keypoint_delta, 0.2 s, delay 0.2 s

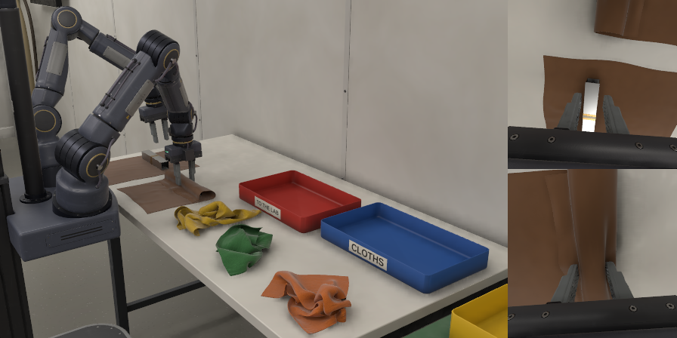R -236 670 1837, 0 100 1, 83 -1 56, 38. L -337 582 2029, 8 100 5, -83 10 -55, 30. Base. Camera 1504, -1 33 94, 100 2 0

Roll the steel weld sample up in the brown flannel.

R500500500508499506491500495 L500500500496500497503499502 B500500500
